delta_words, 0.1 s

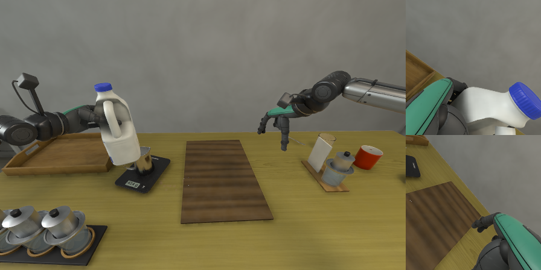R 232 288 441, 0 100 0, -34 0 94, 92, tips 15 -7 124, 24 100 126, 6 100 126, -10 40 66, -22 39 60. L -280 216 465, 84 29 47, 51 -8 -86, 61, tips 5 -5 123, 21 -80 126, 4 -82 126, -13 -86 122, -27 -89 109. Base. Head 0 24. Camera 703, 0 53 85, 100 0 0

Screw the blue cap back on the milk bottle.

R right 1 up 1 near 1 tipaway 0 close 1t500500500i500499500m500500500r500500500l500500499 L left 31 up 17 away 3 tipnear 1 ccw 2 close 15t511456492i499524495m501516496r500504500l500503501
